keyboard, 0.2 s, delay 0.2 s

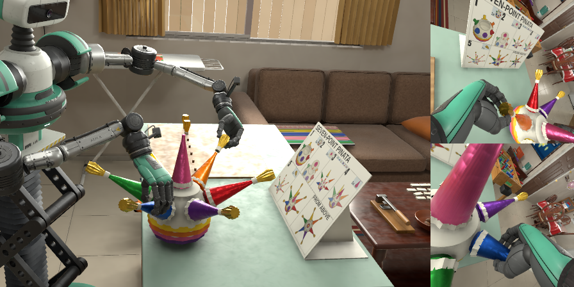R -117 642 1122, -12 98 -13, 86 4 -51, 31, tips 15 24 124, 21 71 125, 4 68 125, -13 65 121, -28 83 109. L 73 585 1489, -35 31 -88, -81 -57 13, 22, tips 15 -25 124, 21 -64 125, 4 -60 126, -13 -56 122, -28 -58 109. Base. Camera 801, 3 37 93, 100 -7 0

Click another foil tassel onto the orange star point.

R> x15 L> a1 f1 s5 e1 x15
